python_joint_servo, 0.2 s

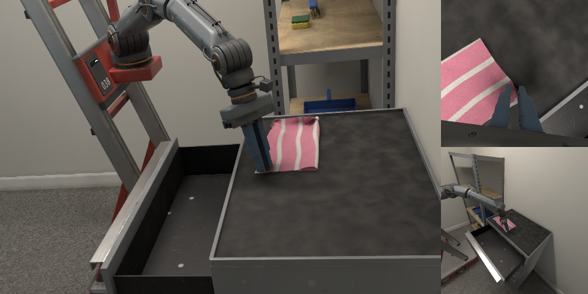R joints 53 62 47 3 56 -9, 566 -689 978, 20 -19 -96, -71 -71 0, 14. Torso joints 691. Camera 713 -1792 1570, -20 88 -43, 98 15 -14
arm.servo_j([0.920, 1.075, 0.817, 0.047, 0.975, -0.158])
arm.gripper.move(0.014)
torso.move(0.691)

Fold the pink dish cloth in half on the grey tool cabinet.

arm.servo_j([0.924, 1.074, 0.815, 0.048, 0.978, -0.162])
arm.gripper.move(0.016)
